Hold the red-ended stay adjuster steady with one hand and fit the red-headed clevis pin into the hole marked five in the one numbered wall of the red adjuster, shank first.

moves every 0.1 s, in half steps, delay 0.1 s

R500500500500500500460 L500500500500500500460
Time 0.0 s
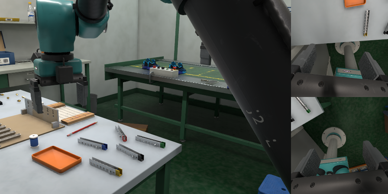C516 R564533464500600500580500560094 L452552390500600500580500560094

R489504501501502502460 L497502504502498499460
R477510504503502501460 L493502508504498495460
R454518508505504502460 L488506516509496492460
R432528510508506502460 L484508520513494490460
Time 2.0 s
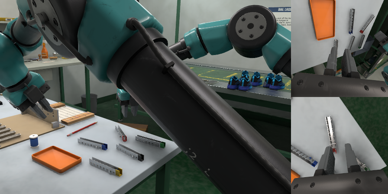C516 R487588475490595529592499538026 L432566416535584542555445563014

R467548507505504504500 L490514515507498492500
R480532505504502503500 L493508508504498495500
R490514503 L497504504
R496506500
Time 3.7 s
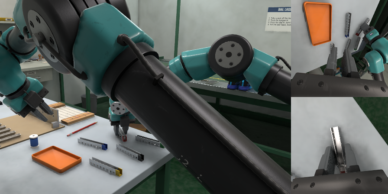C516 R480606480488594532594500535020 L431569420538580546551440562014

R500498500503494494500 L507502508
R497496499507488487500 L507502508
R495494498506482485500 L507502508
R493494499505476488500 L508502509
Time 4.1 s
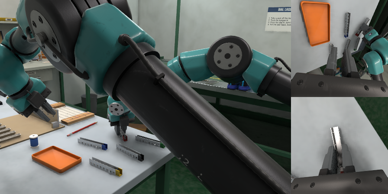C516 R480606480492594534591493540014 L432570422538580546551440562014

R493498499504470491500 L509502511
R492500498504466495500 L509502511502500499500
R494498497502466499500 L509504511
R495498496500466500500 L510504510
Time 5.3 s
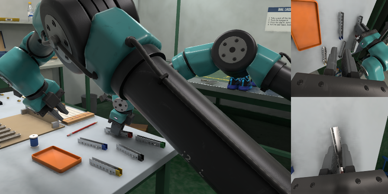C516 R476605477473593526538486591014 L439572430538580547551439561014

R498500492498466501500 L514506517
R499500494500466500500 L515506519
R501500493500466500500 L518506520
R502500492500466500500 L518506520
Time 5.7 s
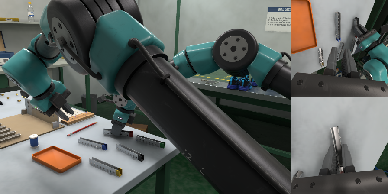C516 R476605476467593518514486598014 L442574434538580547551439561014

R503498494500466500500 L516508521
R503500494500466500500 L516508521
R503500494500466500500 L519508521
R505500493500466500500 L520506523
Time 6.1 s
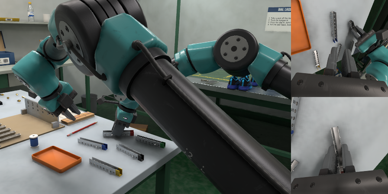C516 R477605474464593509488486598014 L446575439538580547551439561014

R505500493499466498500 L520508523
R506500494499466498500 L520508523
R506498494500466500500 L521510525
R508498493500466500500 L522510527
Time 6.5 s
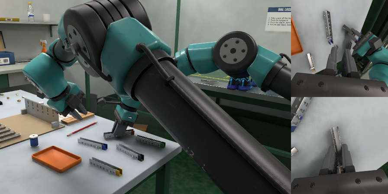C516 R478605473463593499463486592014 L451577444538580547551439562014

R508500493500466500500 L521510525
R509500495498466501500 L521510525
R509500495497466499500 L522510527
R510502497495466496500 L523512528
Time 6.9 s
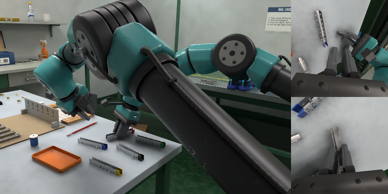C516 R480605471465593489440486579014 L455579450538580547551439561014

R508504498491472491500 L523512528
R506504499490478490500 L523514528
R503504498490486490500 L523512528
R502504499492490491510 L526512529
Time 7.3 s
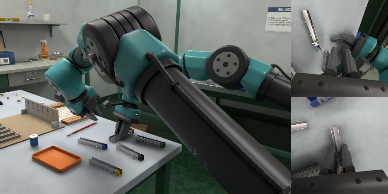C516 R481606471474594477425495566014 L460582456538580547551439561014

R502504499 L526514529
R503500501 L523514528
R508488509499500498500 L523512528
R515480519 L525514527
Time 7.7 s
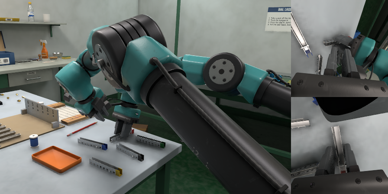C516 R482606471478594474423499564024 L466585463538580547551439561014

R528486534498500501500 L526514529
R537496546 L523514528
R540506546498500501500 L524516530
R532510537498500501500 L523514528
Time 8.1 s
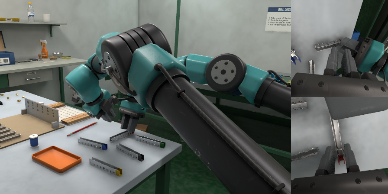C516 R489603479478594473423500564024 L471588469538580547551439561014

R523514528 L523516528
R513516515500500500476 L522516527
L522516527
R502502503 L524516526
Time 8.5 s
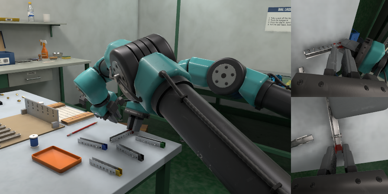C516 R493606484477593472423500564015 L476592475538580547551439561014

R500496500 L520514523
R500492500 L515512519
R500488500 L510508513
R500490500 L507506508
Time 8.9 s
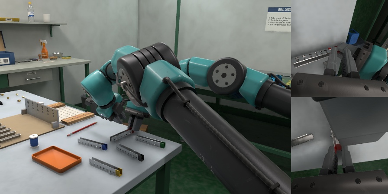C516 R493605484477593473423500564013 L480594480538580547551439561014

hold
R500498500
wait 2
L498508501
L498518501
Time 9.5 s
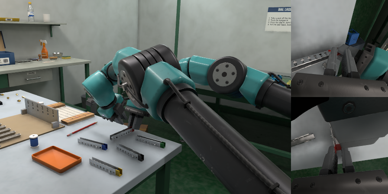C516 R493604484477593473423500564013 L480595481538580547551439561014

L497530504
L498536505500502500500
L500536504
L501528502
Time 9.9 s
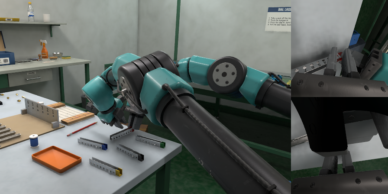C516 R493604484477593473423500564013 L480601482539580547551439561014

L501518502
L501510502
L500504500
hold
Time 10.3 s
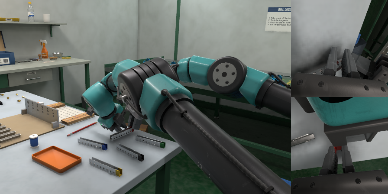C516 R493604484477593473423500564013 L480605482539580547551439561014

hold
hold
L503502501498500501500
L506502499
L508502498
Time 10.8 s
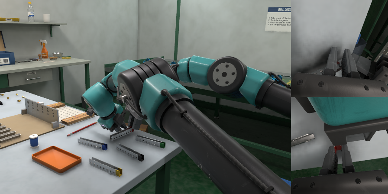C516 R493604484477593473423500564013 L480606482539580546551440561014

L504500495
L503500496
hold
hold
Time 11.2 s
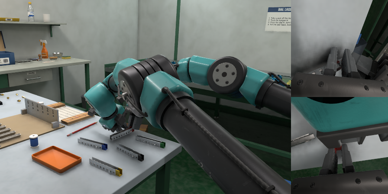C516 R493604484477593473423500564013 L481606481538580546551440561014

L500502500499500498496
hold
L500500500500500500497
hold
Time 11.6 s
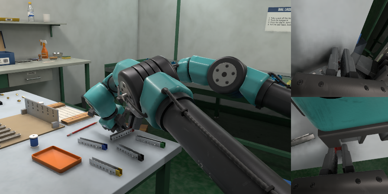C516 R493604484477593473423500564013 L482606481539580546551440562010

hold
L498500501
L497498504
L494498506
L492500507
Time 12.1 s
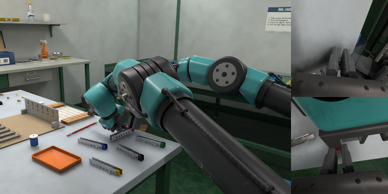C516 R493604484477593473423500564013 L481606482539580546551440562009

L491500508
L489500509
L490500510
L490500510
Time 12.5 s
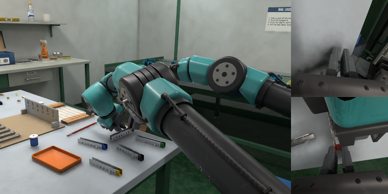C516 R493604484477593473423500564013 L479606483539580546551440562009

L488500511
L487500510
L485500502
L484500493
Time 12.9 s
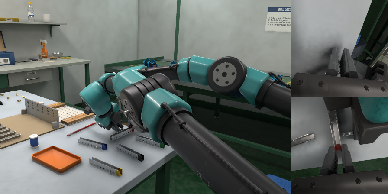C516 R493604484477593473423500564013 L476605485539580546551440562009

L482500485
L481500479
L480500477
L482500480
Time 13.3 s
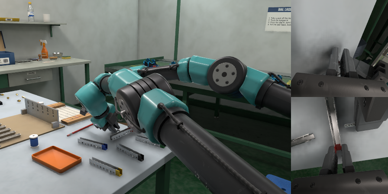C516 R493604484477593473423500564013 L473606482539580546551440562009

L488500486
L492500491
L494500494
hold
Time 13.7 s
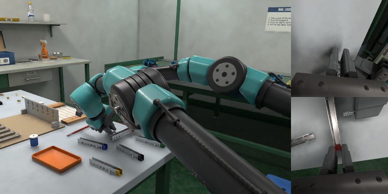C516 R493604484477593473423500564013 L470606479539580546551440561009

L500500500
hold
L502500499
L506500494499498498500
L510498490497498495500
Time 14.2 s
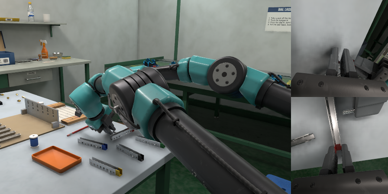C516 R493604484477593473423500564013 L470606479539580546551440562009

L510498490
L507502492
L506500494
L506500494
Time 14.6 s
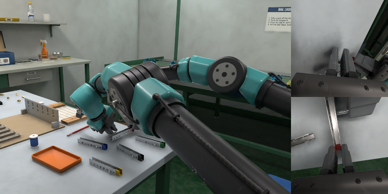C516 R493604484477593473423500564013 L472606477540580545549440563009

L508500493
L508500493
L508500493
L508498493
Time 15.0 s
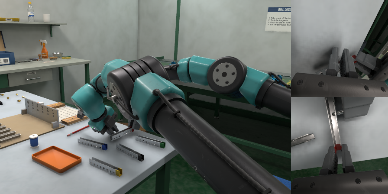C516 R493604484477593473423500564013 L473606475540580545549440563009

L508500493
L509500495
R498500501 L509500495
L506498494
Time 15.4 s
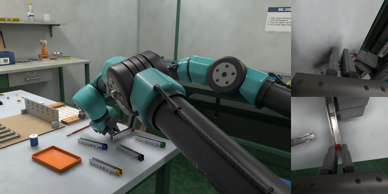C516 R493604484477593472423500563013 L475606474540580545549440563009

hold
hold
hold
L500500500500500500509
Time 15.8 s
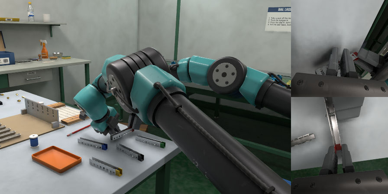C516 R493604484477593472423500563013 L475606473540580545549440563009

hold
hold
hold
L495496503
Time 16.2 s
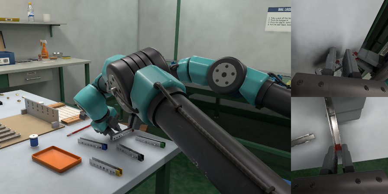C516 R493604484477593473423500564013 L475606473540580545549440563018

L486492503
R500502500 L473482497
R500506500498500501500 L462468485
R500510500 L458460466500500500522
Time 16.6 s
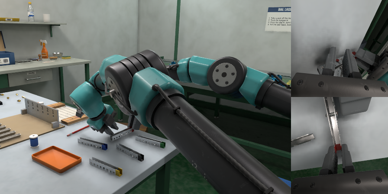C516 R493605484477593473423500564013 L471603473540580545549440563018

R500510500 L456456454
R499506498500500500515 L464460452
L472466458
R501494502 L481476470
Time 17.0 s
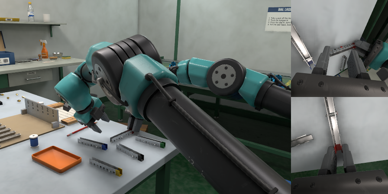C516 R493607484477593472423500564021 L463594463540580545549440563040

R502482503 L488484479
R506466503 L493492488
R515450503
R527440503500500500512
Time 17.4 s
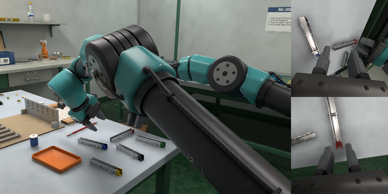C516 R494601485477593472423500564028 L460590459540580545549440563040

R537438505
R542446502
R541458500
R534472499
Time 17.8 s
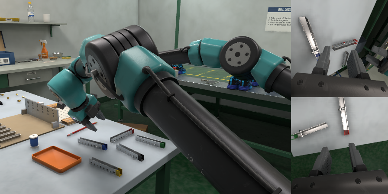C516 R502589485477593472423500564040 L460590459540580545549440563040

R522482499
R512490498
hold
hold
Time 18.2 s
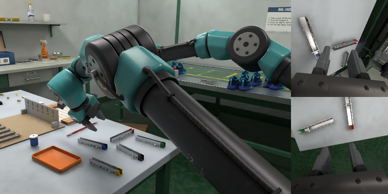C516 R506585485477593472423500564040 L460591459540580545549440563040

hold
hold
hold
hold
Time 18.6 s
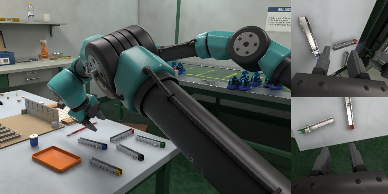C516 R506585485477593472423500564040 L460591459540580545549440563040

hold
hold
hold
hold
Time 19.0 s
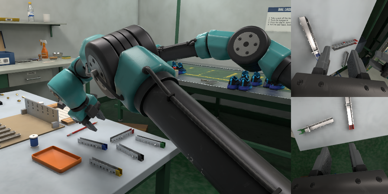C516 R506585485477593472423500564040 L460591459540580545549440563040

done
